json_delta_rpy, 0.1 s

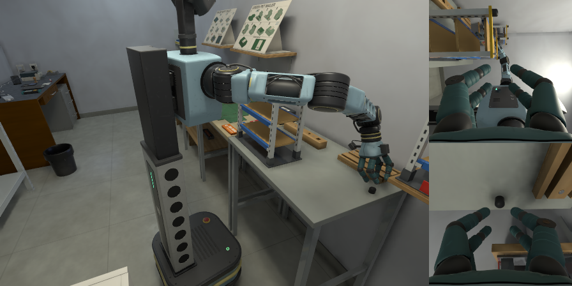R 498 -537 844, -7 -41 -91, 98 -17 1, 32, tips 19 -24 131, 19 24 131, -19 25 131, -19 -24 131. L 330 254 1141, 17 -99 -1, -3 -2 100, 31, tips 19 23 131, 19 -23 131, -19 -23 131, -19 23 130. Base. Camera -319 -810 1350, 44 76 -47, 86 -51 -3

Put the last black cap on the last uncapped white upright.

{"right": {"position": {"x": -0.8, "y": -2.2, "z": -4.3}}}
